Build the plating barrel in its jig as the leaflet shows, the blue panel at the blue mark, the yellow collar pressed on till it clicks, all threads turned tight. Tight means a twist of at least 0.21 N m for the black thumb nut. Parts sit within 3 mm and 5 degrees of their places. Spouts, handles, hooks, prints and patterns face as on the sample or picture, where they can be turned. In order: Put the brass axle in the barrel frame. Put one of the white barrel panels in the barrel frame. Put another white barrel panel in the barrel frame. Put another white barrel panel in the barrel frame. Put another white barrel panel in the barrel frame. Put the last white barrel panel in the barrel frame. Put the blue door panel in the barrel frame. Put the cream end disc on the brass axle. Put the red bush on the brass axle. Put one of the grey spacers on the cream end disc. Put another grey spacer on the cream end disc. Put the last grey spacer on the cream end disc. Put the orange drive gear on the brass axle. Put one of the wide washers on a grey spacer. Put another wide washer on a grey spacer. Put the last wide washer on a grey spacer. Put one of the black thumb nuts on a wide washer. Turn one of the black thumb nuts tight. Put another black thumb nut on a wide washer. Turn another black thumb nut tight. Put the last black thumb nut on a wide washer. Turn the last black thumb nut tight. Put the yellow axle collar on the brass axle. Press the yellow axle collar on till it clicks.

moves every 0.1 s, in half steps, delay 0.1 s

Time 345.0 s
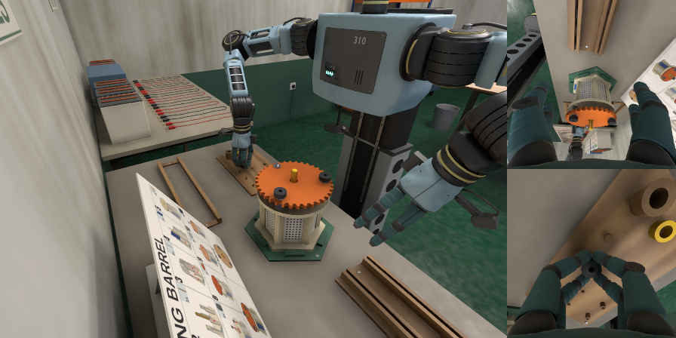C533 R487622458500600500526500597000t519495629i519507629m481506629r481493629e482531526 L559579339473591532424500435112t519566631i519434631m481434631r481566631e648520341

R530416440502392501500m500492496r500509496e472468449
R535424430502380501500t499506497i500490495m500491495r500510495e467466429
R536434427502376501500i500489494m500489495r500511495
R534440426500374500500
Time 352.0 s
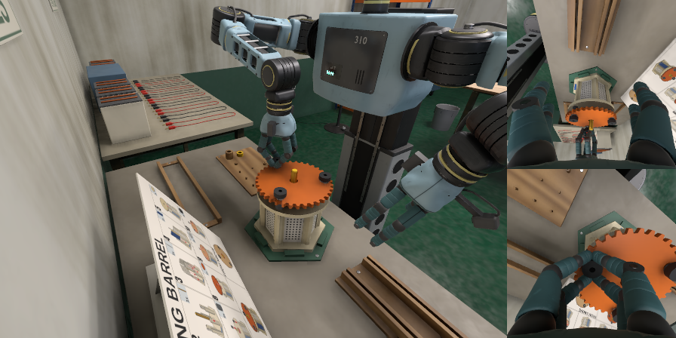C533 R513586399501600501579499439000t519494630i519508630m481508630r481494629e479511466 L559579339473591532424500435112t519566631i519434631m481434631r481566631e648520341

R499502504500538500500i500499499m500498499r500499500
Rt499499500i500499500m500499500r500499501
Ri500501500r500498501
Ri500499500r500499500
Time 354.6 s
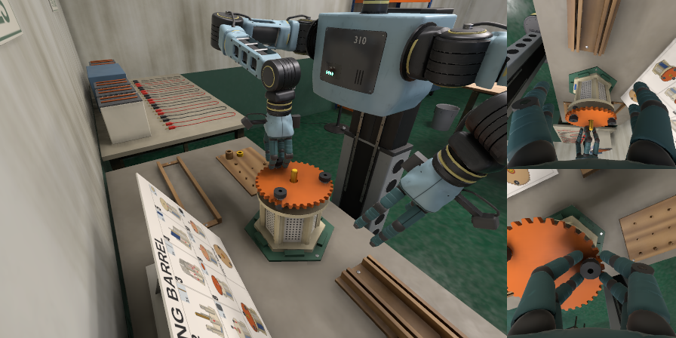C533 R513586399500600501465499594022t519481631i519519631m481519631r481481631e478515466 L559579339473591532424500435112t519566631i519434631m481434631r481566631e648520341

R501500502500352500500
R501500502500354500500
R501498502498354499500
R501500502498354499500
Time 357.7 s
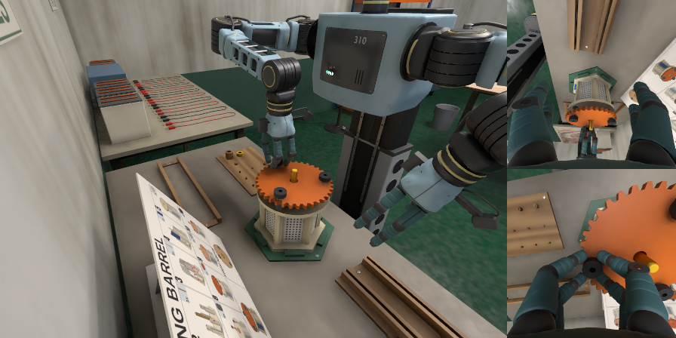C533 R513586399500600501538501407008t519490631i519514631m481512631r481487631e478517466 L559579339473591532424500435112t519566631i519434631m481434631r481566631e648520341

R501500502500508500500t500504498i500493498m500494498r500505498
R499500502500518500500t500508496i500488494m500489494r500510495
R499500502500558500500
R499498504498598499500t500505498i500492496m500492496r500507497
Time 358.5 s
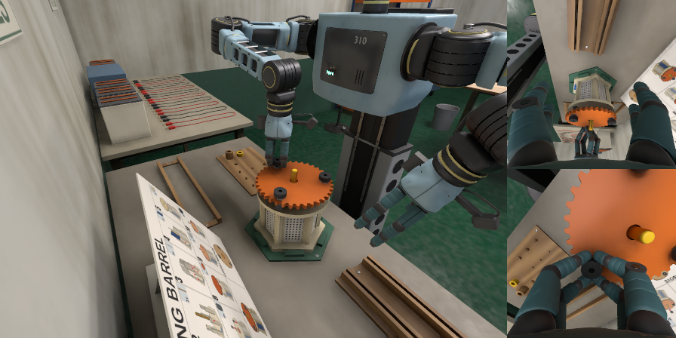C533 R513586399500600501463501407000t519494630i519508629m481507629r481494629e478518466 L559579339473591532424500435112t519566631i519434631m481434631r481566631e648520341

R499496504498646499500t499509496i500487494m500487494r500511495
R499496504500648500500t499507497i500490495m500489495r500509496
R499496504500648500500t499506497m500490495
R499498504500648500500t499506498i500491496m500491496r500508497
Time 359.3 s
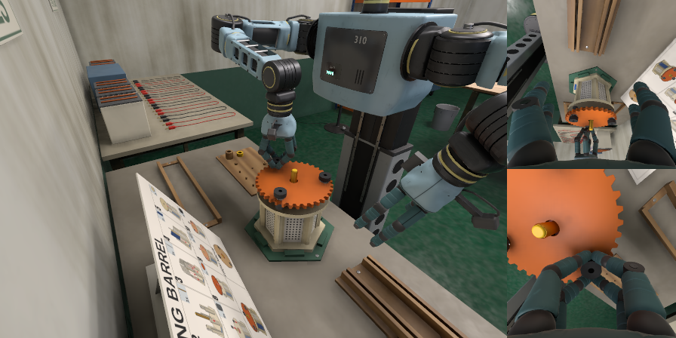C533 R513586399500600501417500555000t519493630i519507629m481507629r481493629e478516466 L559579339473591532424500435112t519566631i519434631m481434631r481566631e648520341

R499498504500648500500t500503499i500497499m500497499
R499498504500648500500r500503499
R499498504500646500500r500503499
R499498504500646500500t499503499i500498499m500498499r500502499
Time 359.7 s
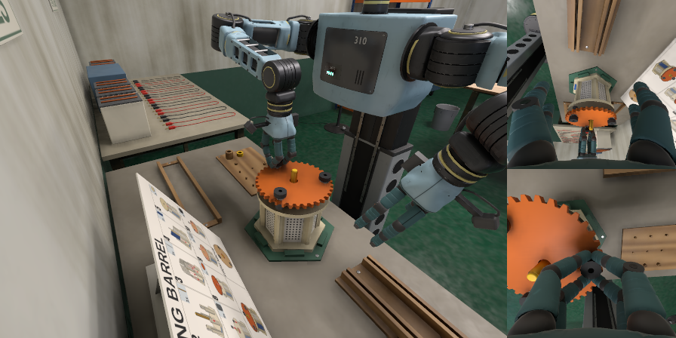C533 R513586399501600500476500597000t519493630i519508630m481507630r481493629e478515466 L559579339473591532424500435112t519566631i519434631m481434631r481566631e648520341

R499498504500646500500i500499499m500499499r500501499
R499498504500648500500t499502500i500500499m500500499r500501500e503486497
R499498504500648500500i500501500r500499500
R499498504502646501500t500502499i500499500r500500501
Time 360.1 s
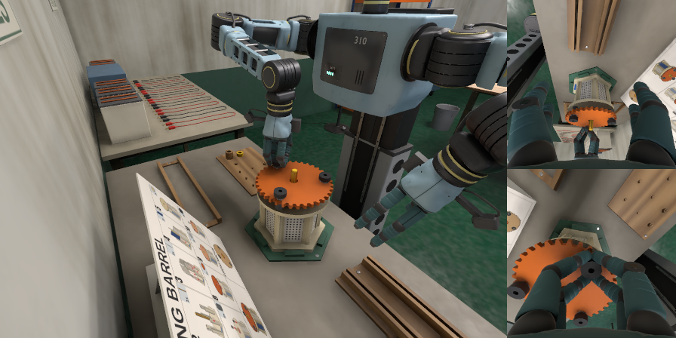C533 R513586399501600500564500577000t519493631i519509630m481508630r481493629e478514466 L559579339473591532424500435112t519566631i519434631m481434631r481566631e648520341

R499500504502646501500t500501499i500499500m500499500r500499500
R499498504500646500500i500499500
R501498504500646500500i500501500m500500501r500498501
R501498504500646500500i500498499m500498499r500499500
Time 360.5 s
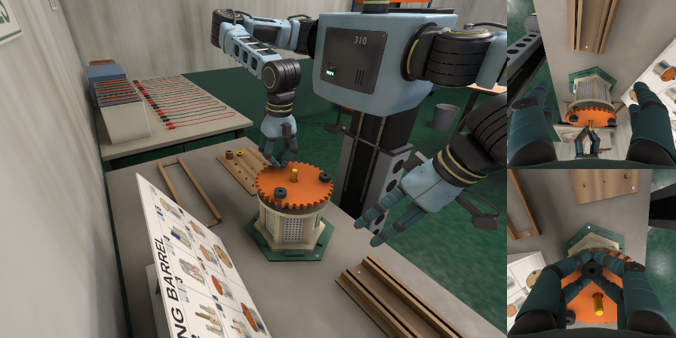C533 R513586399500600500599500514000t519493630i519509630m481508630r481493629e479513465 L559579339473591532424500435112t519566631i519434631m481434631r481566631e648520341

R501500504500646500500t499502499i500497499m500497499r500501500
R501500504500640500500
R501498504500600500500
R499498504500556500500
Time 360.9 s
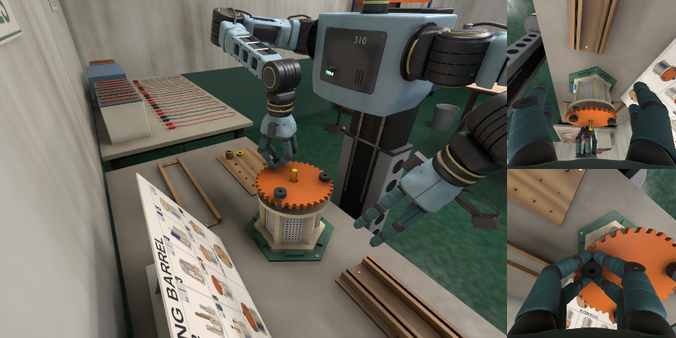C533 R513586399500600500578500438000t519493630i519509630m481508630r481493629e479512465 L559579339473591532424500435112t519566631i519434631m481434631r481566631e648520341

hold
Ri500498499r500499500
Rm500498499
Rt500501500
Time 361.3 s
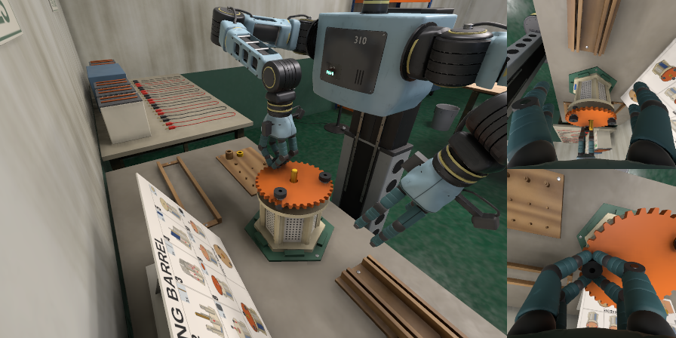C533 R513586399500600500568500426000t519493630i519509630m481508630r481493629e479512465 L559579339473591532424500435112t519566631i519434631m481434631r481566631e648520341

Ri500499500m500499500
Rt499500500i500499500m500500501r500501500
R501498504500498500500t500498500i500502500m500502500r500498500
Rt500495500i500504500m500504500r500495501
R501500502500496500500t500489500i500510500m500510500r500489501
R501500502500494500500t499488500i500511500m500512500r500486501
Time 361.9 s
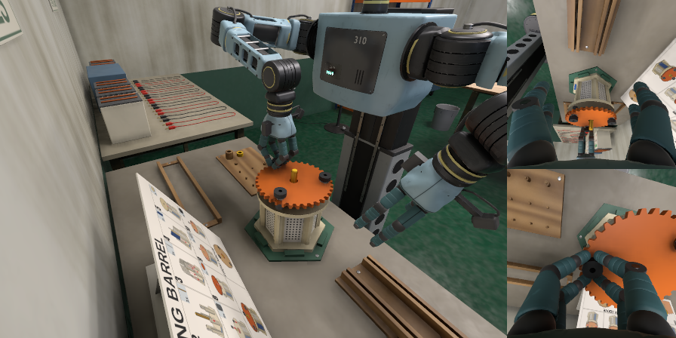C533 R513586399500600501569500428012t519486630i519515630m481514631r481487630e479512465 L559579339473591532424500435112t519566631i519434631m481434631r481566631e648520341

R501500502500470500500t500492500i500512500m500511500r500488501
R501498502500426500500t500497501i500504501m500504501r500496501
R501498502500386500500i500499501
R501498502500362500500m500498500
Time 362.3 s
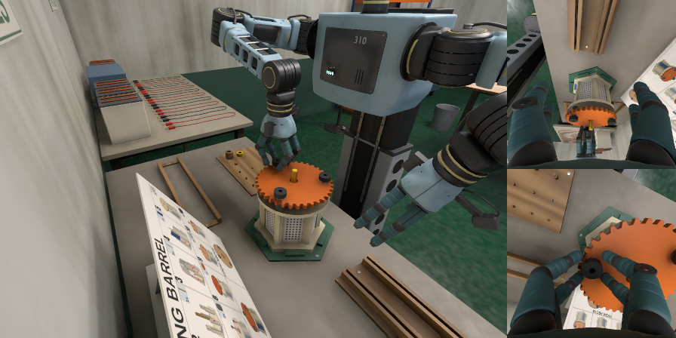C533 R513586399500600501593500462024t519481631i519521631m481520631r481480631e479513465 L559579339473591532424500435112t519566631i519434631m481434631r481566631e648520341

R501500502500356500500
R499500502498354499500e500502500
R499500502500352500500
R501498502500352500500
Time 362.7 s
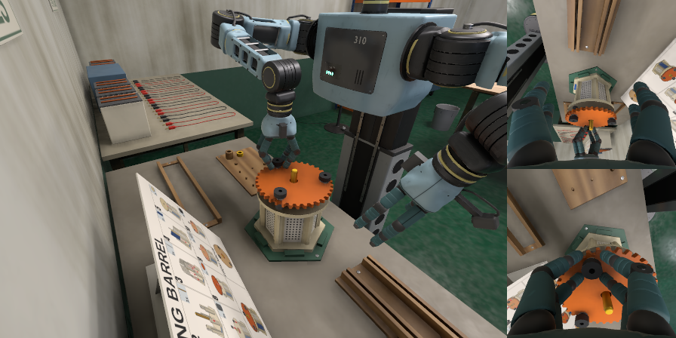C533 R513586399500600501590499544022t519481631i519519631m481519631r481481631e479513465 L559579339473591532424500435112t519566631i519434631m481434631r481566631e648520341

R501498502500352500500
R501498502500352500500
R499500504500352500500
R501500504500352500500
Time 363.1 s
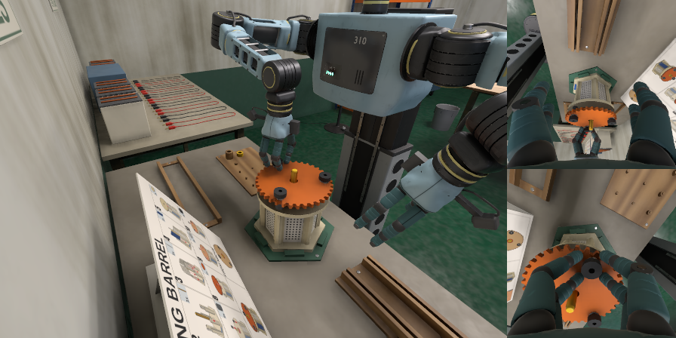C533 R513586399500600501537499593022t519481631i519519631m481519631r481481631e479515465 L559579339473591532424500435112t519566631i519434631m481434631r481566631e648520341

R501500504498352499500
R501498502498352499500
R501498502498352499500
R501498502500354500500
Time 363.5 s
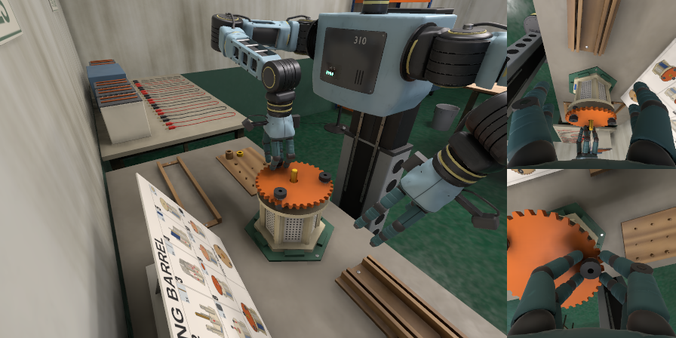C533 R513586399501600500455500589022t519481631i519519631m481519631r481481631e478516466 L559579339473591532424500435112t519566631i519434631m481434631r481566631e648520341

R499500502500354500500
R499500502500354500500e500498500
R499500504500352500500
R501498504500352500500
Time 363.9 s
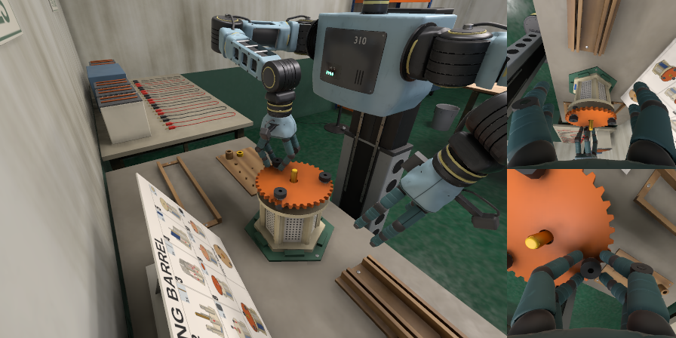C533 R513586399500600501403500526022t519481631i519519631m481519631r481481631e478516466 L559579339473591532424500435112t519566631i519434631m481434631r481566631e648520341

R501498502500352500500
R501498502500352500500
R501500502500352500500
R501500502500352500500
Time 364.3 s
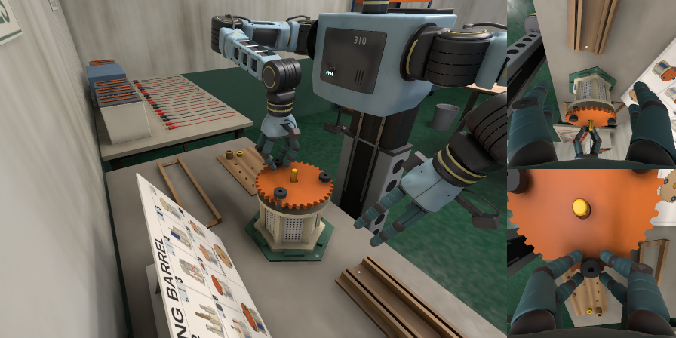C533 R513586399500600501423501436022t519481631i519519631m481519631r481481631e478517466 L559579339473591532424500435112t519566631i519434631m481434631r481566631e648520341

R501500502500352500500
R499498502500352500500
R499498502500352500500
R499498502500354500500
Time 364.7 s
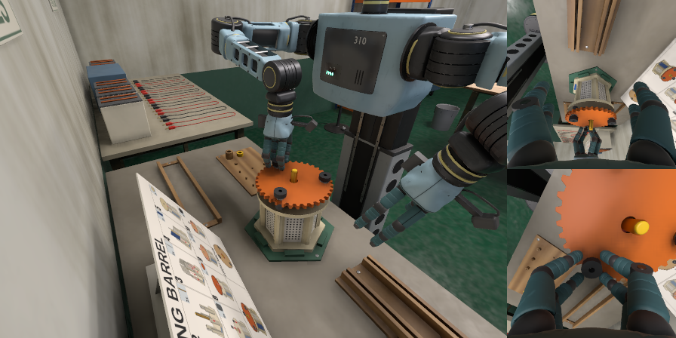C533 R513586399500600501486501401022t519481631i519519631m481519631r481481631e478518466 L559579339473591532424500435112t519566631i519434631m481434631r481566631e648520341

R501500502500378500500
R501500504500424500500
R501500504500464500500
hold
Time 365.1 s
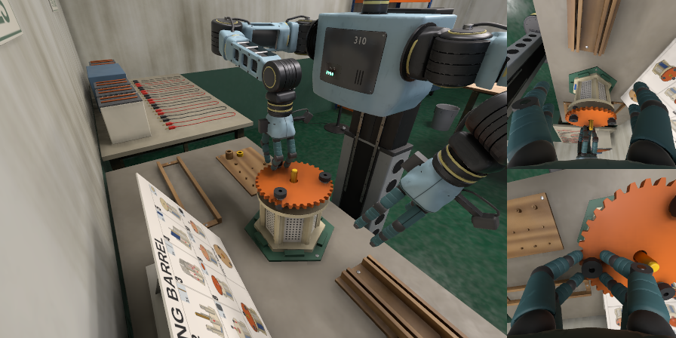C533 R513586399500600500539500408022t519481631i519519631m481519631r481481631e478518466 L559579339473591532424500435112t519566631i519434631m481434631r481566631e648520341

hold
hold
R501498502500502500500t500506500i500494500m500496500r500505500
hold
Rt500506500i500494500m500496500r500505500
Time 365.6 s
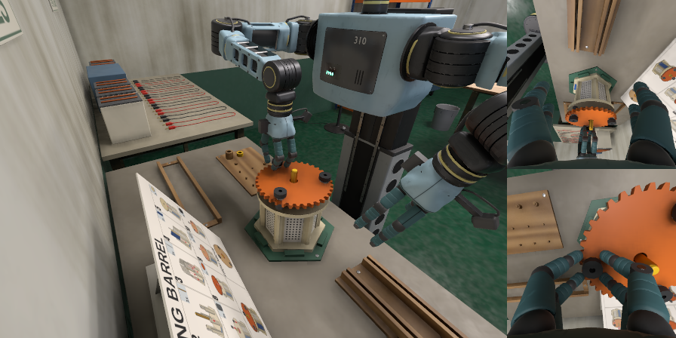C533 R513586399500600501540500408017t519483631i519517631m481518631r481483631e478518466 L559579339473591532424500435112t519566631i519434631m481434631r481566631e648520341

R499500502500502500500t500506500i500494500m500496500r500505500
Rm500496500r500505500
R500500500500504500500m500496500
R501500502500508500500t500502499i500497499m500499500r500501500
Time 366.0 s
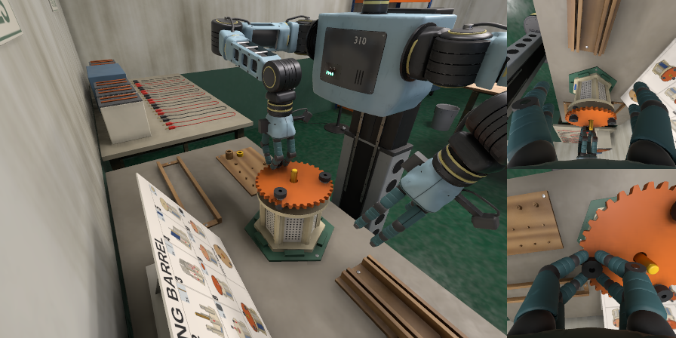C533 R513586399500600501539501408006t519489632i519512632m481513631r481488631e478518466 L559579339473591532424500435112t519566631i519434631m481434631r481566631e648520341

R501500502500520500500t500509496i500487494m500490496r500510495e500494500
R499500502500556500500t500515493i500479489m500482491r500519490
R499498502498598499500t500509496i500486494m500489495r500511495
R499498502498628499500i500490495m500493497r500507497
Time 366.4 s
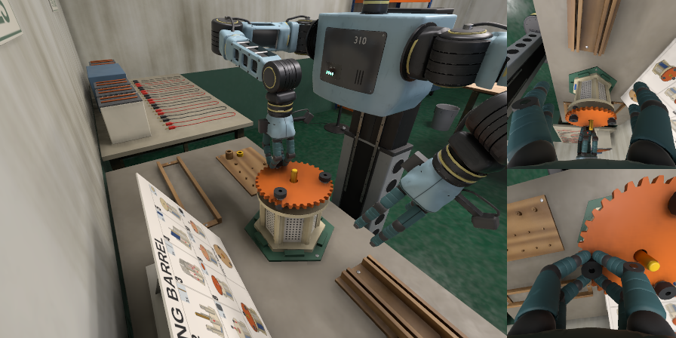C533 R513587399500600501522501402000t519495629i519507630m481507629r481494629e478518466 L559579339473591532424500435112t519566631i519434631m481434631r481566631e648520341

R499496502498642499500t499503499
R499496502500646500500t499502499i500493497m500495498r500506498
R499498502500648500500i500494497m500496498r500505498e503490495
R499498502500648500500t499501499i500496498m500498499r500503499
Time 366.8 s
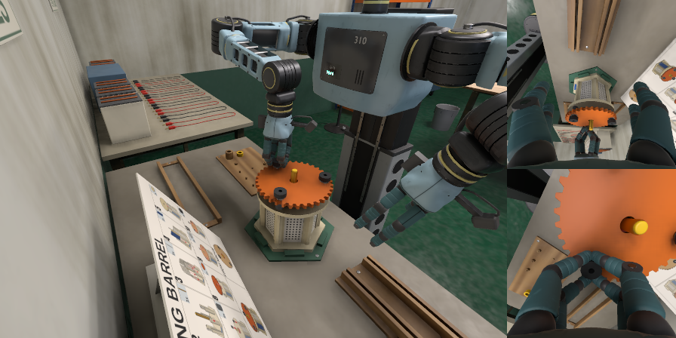C533 R513587399501600501446501416000t519494630i519506630m481507629r481494629e478518466 L559579339473591532424500435112t519566631i519434631m481434631r481566631e648520341

R499498504500648500500t499501500i500497499m500499500r500502499
R499498504500646500500
R499498502500646500500i500496498m500497499r500503498
R501498502499646502500m500498499r500503499
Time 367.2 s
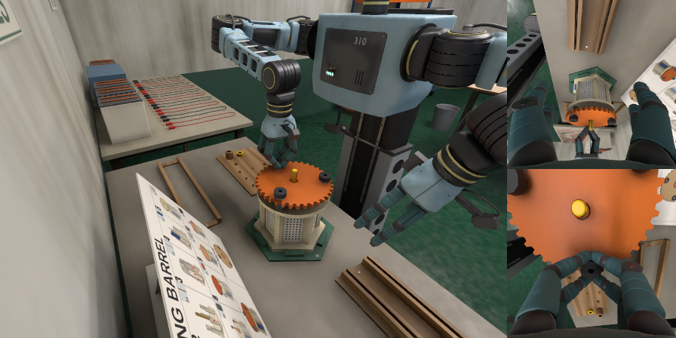C533 R513587399501600501401501485000t519493630i519506630m481508629r481493629e478516466 L559579339473591532424500435112t519566631i519434631m481434631r481566631e648520341

R501498502499648502500t500501500i500498499m500499500r500502500
R501498502499648502500t499500500i500499500m500501500r500501500
R499498502500648500500t500499500i500501500m500501501r500499500
R499498502498646499500m500501501r500499500
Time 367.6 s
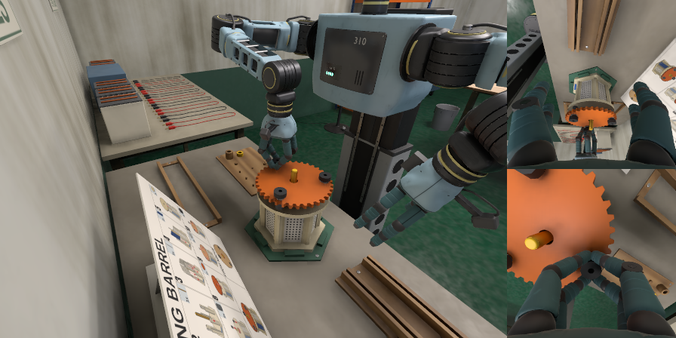C533 R513587399500600501423500564000t519493630i519506630m481508630r481493630e478516465 L559579339473591532424500435112t519566631i519434631m481434631r481566631e648520341

R499498502500646500500m500502501
R499498502500646500500e500490500
R499500502500648500500i500499500m500501500
R499500502500648500500t499501500i500498499m500499499r500501500
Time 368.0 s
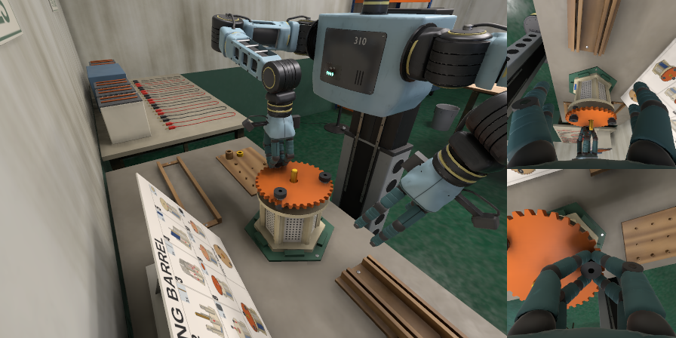C533 R513587399501600501506499600000t519492630i519507630m481509630r481493630e478515465 L559579339473591532424500435112t519566631i519434631m481434631r481566631e648520341

R499500502499648502500i500497499m500498499r500502500
R499498502500646500500r500502499
R499498502500646500500
R499500502500646500500i500498499m500499500r500499500e503490497
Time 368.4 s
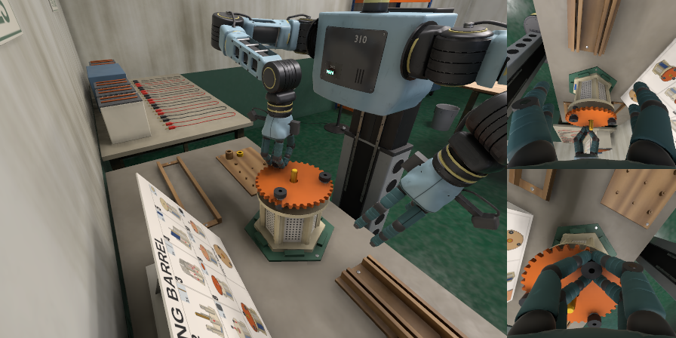C533 R513587399500600500578499562000t519493630i519507630m481509630r481494629e478515465 L559579339473591532424500435112t519566631i519434631m481434631r481566631e648520341

R499500502500648500500i500499499m500501500
R499498502500648500500t500499500i500499500r500498501
R499498502500648500500
R499500502500646500500i500499500
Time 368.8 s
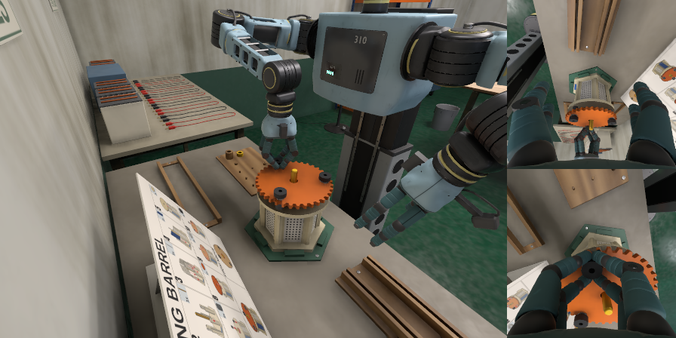C533 R513587399500600501599500483000t519492630i519508630m481510630r481493630e479513465 L559579339473591532424500435112t519566631i519434631m481434631r481566631e648520341

R499500502500638500500t500501500i500498499m500499500r500499500
R499500502500600500500i500497499m500498500r500501500
R499500502500556500500t500502499m500497499r500502499
Rm500498500r500501500
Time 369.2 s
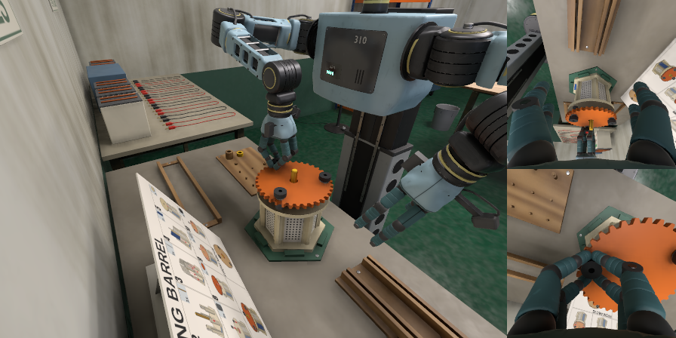C533 R513587399500600501571500430000t519493630i519507630m481509630r481493630e479512465 L559579339473591532424500435112t519566631i519434631m481434631r481566631e648520341

Rt499500500i500499499m500499500r500499500
Rm500501500
hold
Rt500499500i500501500m500502500r500498500
Rt500495501i500505501m500505501r500494501
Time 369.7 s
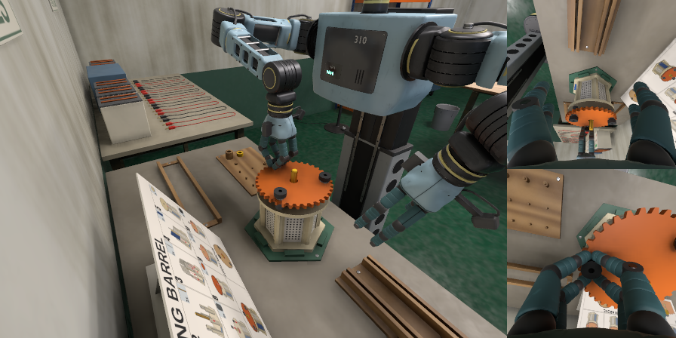C533 R513587399500600501568500426000t519492630i519508630m481510630r481493630e479512465 L559579339473591532424500435112t519566631i519434631m481434631r481566631e648520341

Rt500490501i500510501m500508502r500490502
R499498504500498500500t500489501i500511501m500509501r500489502
R499498504500496500500i500510501r500491501
R501498504500494500500i500506500r500495500
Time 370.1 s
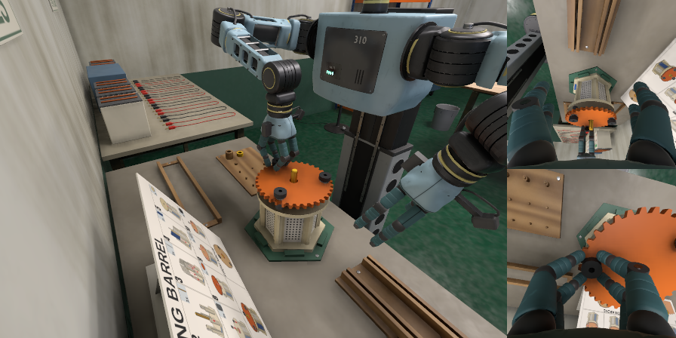C533 R513587399500600501568500427021t519481631i519518631m481518631r481482631e479512465 L559579339473591532424500435112t519566631i519434631m481434631r481566631e648520341

R501500502498468499500i500502500r500498500
R501500502498424499500
R501500502500384500500
R501498502500362500500
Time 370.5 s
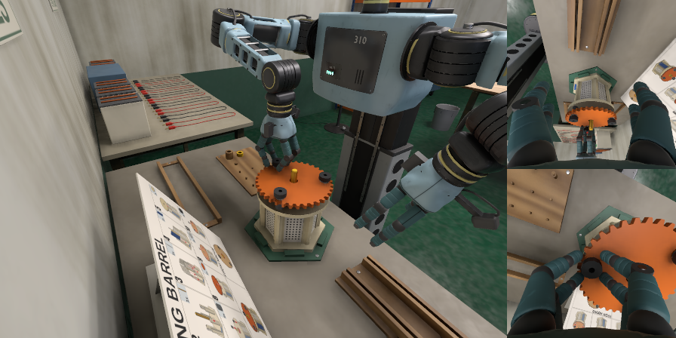C533 R513587399501600500589500454023t519481631i519520631m481519631r481481631e479513465 L559579339473591532424500435112t519566631i519434631m481434631r481566631e648520341

R501498502500356500500
R501498502500354500500
R501500502500352500500e501504498
R501500504500352500500
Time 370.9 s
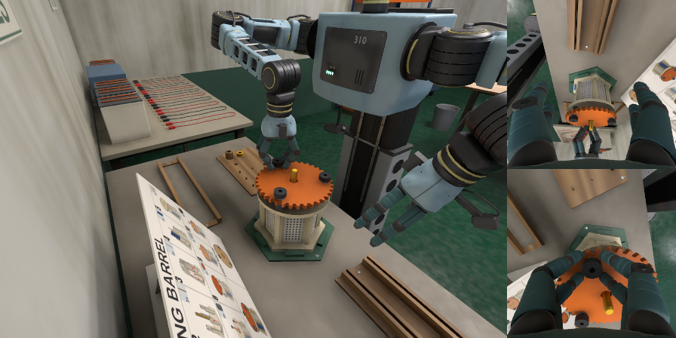C533 R513587399501600501594499534023t519480631i519519631m481519631r481481631e479514465 L559579339473591532424500435112t519566631i519434631m481434631r481566631e648520341

R501500504500352500500
R501498502500352500500
R501498502498352499500
R501500502498354499500
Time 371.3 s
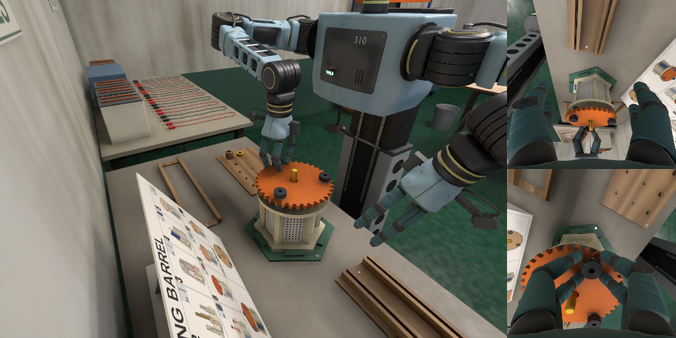C533 R513587399501600501537499593023t519480631i519519631m481519631r481481631e479515465 L559579339473591532424500435112t519566631i519434631m481434631r481566631e648520341

R499500502498354499500
R499500502499352502500
R499498502499352502500
R501498502500352500500e500498500
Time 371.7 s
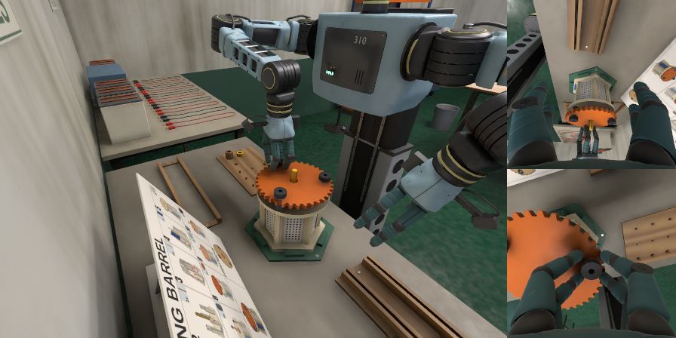C533 R513587399500600501455499589023t519480631i519519631m481519631r481481631e478516465 L559579339473591532424500435112t519566631i519434631m481434631r481566631e648520341

R501498504500352500500
R501500504500352500500
R501500504500352500500
R501500502500354500500
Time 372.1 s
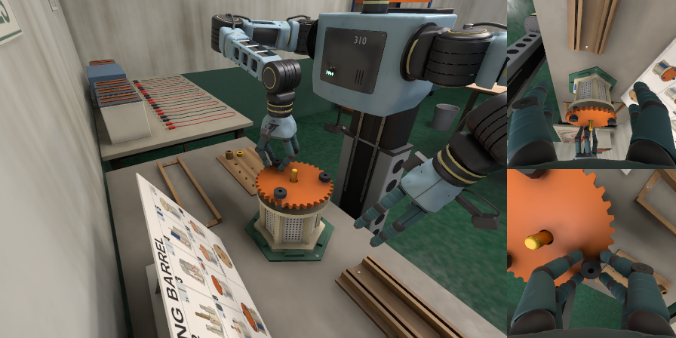C533 R513587399500600501403500525023t519480631i519519631m481519631r481481631e478516465 L559579339473591532424500435112t519566631i519434631m481434631r481566631e648520341

R501498502500354500500
R501498502500354500500
R499498502500352500500
R499500502500352500500
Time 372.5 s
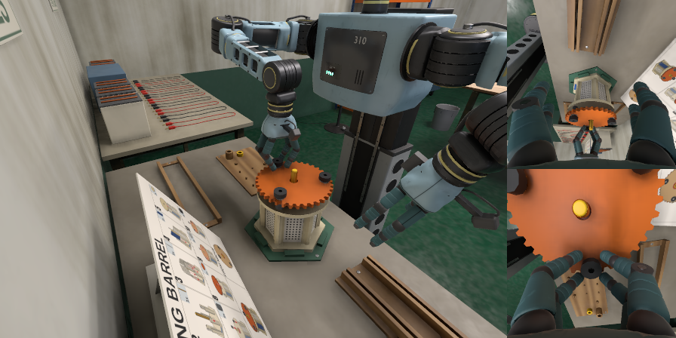C533 R513587399500600501417500445023t519480631i519519631m481519631r481481631e478517466 L559579339473591532424500435112t519566631i519434631m481434631r481566631e648520341

R499500502500352500500
R501500502500352500500
R501498502500352500500
R501498502500352500500
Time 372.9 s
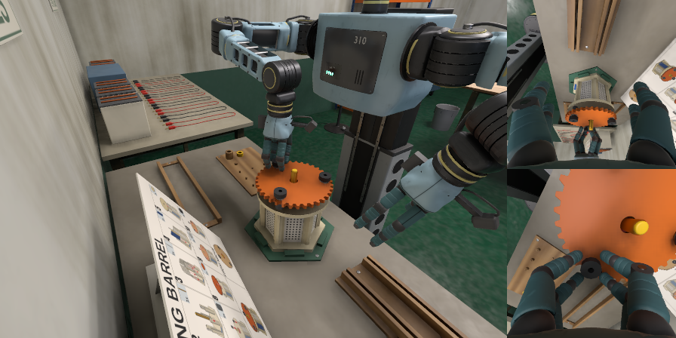C533 R513587399500600500497500400023t519480631i519519631m481519631r481481631e478518466 L559579339473591532424500435112t519566631i519434631m481434631r481566631e648520341

R501498502500378500500
R501500504500424500500
R499500504500466500500
hold
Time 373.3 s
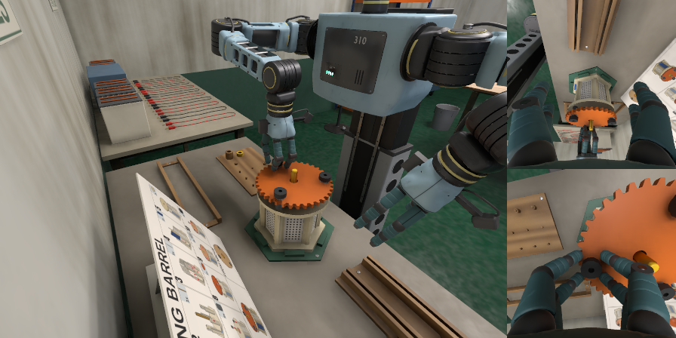C533 R513587399500600500539500408023t519480631i519519631m481519631r481481631e478518466 L559579339473591532424500435112t519566631i519434631m481434631r481566631e648520341

hold
hold
Rt500506500i500495500m500495500r500506500
hold
R501498502500502500500t500506500i500495500r500506500
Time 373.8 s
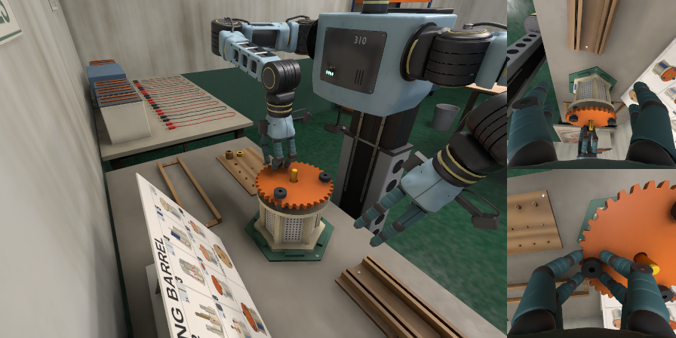C533 R513587399500600500540500408016t519485632i519517631m481516631r481484631e478519466 L559579339473591532424500435112t519566631i519434631m481434631r481566631e648520341

Rt500506500i500495500m500495500r500506500
Ri500495500m500495500
R501500502500502500500i500495500e503494495
R501500502500508500500t500507496i500489495m500491496r500510495 Le499502498
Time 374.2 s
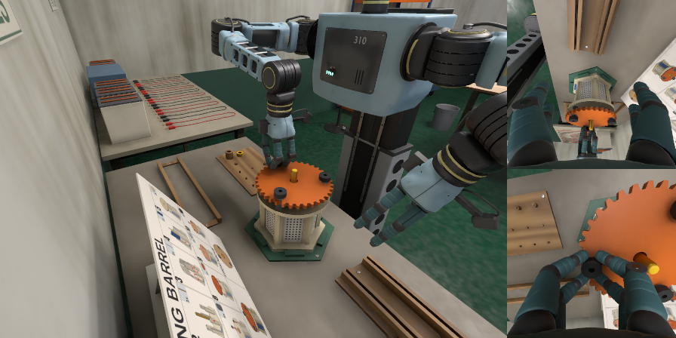C533 R513587399500600501539500408006t519490632i519512632m481511631r481489631e478518466 L559579339473591532424500435112t519566631i519434631m481434631r481566631e648520341

R501500502500520500500t500509495i500486493m500489494r500513493
R501498502500556500500t500505497i500492496m500494497r500508496
R501498502500598500500t499505498i500492497
R501498502500628500500t499508497i500488495m500491497r500510496
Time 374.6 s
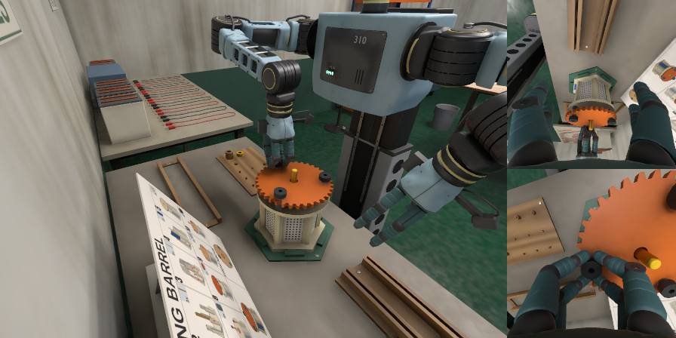C533 R513587399500600501513501401003t519491630i519510630m481509629r481492630e478517465 L559579339473591532424500435112t519566631i519434631m481434631r481566631e648520341

R501498502500642500500t499511495i500484492m500487494r500514493
R501498502500646500500t500512494i500482491m500485492r500516492
R499498502500646500500t500512494i500482490m500485492r500517491
R501498502499646502500t500512494i500481490r500515492
